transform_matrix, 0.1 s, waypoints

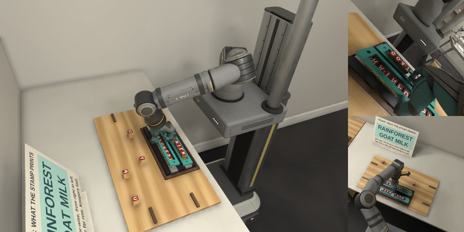R 425 148 51, 21 -1 -98, -98 1 -21, 20, tips 13 17 91, 14 60 92, 5 38 53. Base. Camera 695 795 754, -34 -70 -63, -92 40 5
matrix: -0.011 -0.978 0.208 0.425 -1.000 0.008 -0.013 0.148 0.011 -0.208 -0.978 0.051; gripper: 0.020; thumb: 0.013 0.017 0.091; index: 0.014 0.060 0.092; middle: 0.005 0.038 0.053
base: 0.000 0.000 0.000

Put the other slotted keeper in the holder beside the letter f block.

matrix: -0.006 -0.979 0.204 0.428 -1.000 0.004 -0.007 0.148 0.006 -0.204 -0.979 0.049; gripper: 0.004; thumb: 0.014 0.027 0.088; index: 0.016 0.049 0.088; middle: 0.005 0.037 0.054
